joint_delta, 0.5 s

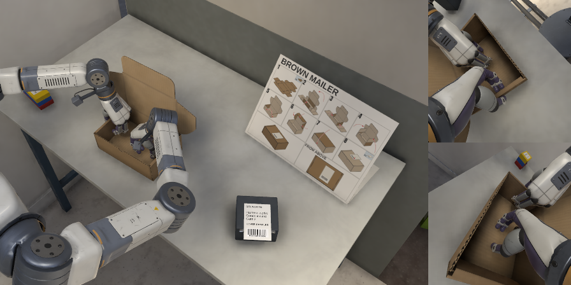R joints 61 8 -75 60 83 -62 -50, 564 62 20, 1 -10 -99, -5 99 -10, 37, tips 15 21 125, 24 72 125, 7 73 125, -10 40 66, -21 39 59. L joints 61 38 -72 80 80 -76 -50, 558 209 50, -1 38 -93, -4 93 38, 14, tips 15 -33 123, 23 -63 123, 6 -62 122, -10 -43 55, -22 -42 51. Torso joints 727. Base. Camera -1 -675 1219, 48 38 -79, 63 -78 0

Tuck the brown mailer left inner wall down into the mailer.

R495486488470489504494511t500500500i501522501m499500500r500500500l500500500 L493513525495537510471495t500497499i500502500m500500500r500500500l500500500 T499 B500500500
